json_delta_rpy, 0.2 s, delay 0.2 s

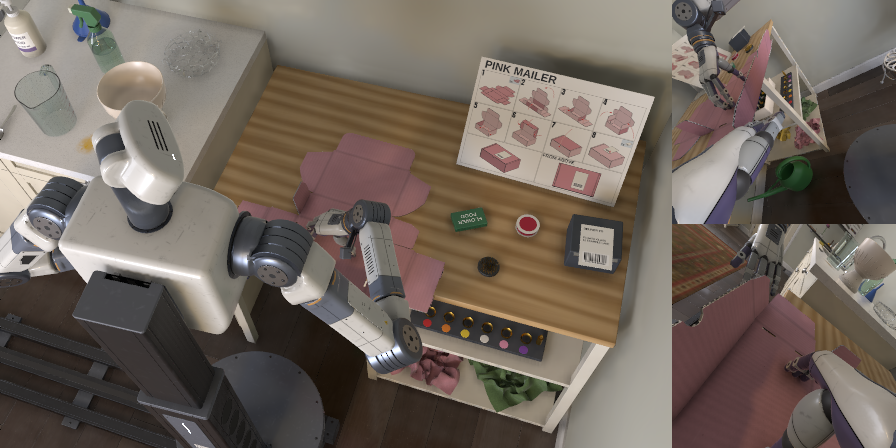R 350 -206 815, 2 3 -100, 18 98 3, 96, tips 15 -14 122, 21 106 124, 4 107 125, -13 107 122, -28 104 102. L 201 73 790, 1 0 -100, -30 95 -1, 28, tips 55 -104 74, 27 -141 100, 4 -154 101, -18 -144 97, -40 -123 85. Base. Camera -503 -559 2399, 49 19 -85, 26 -96 -7

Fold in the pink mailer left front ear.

{"right": {"grip": 0.93}, "left": {"position": {"x": 24.8, "y": -5.0, "z": 10.4}, "rotation": {"roll": -0.1, "pitch": 0.4, "yaw": -3.8}, "ring": {"ring_x": 0.2, "ring_y": -0.9, "ring_z": 0.1}}}
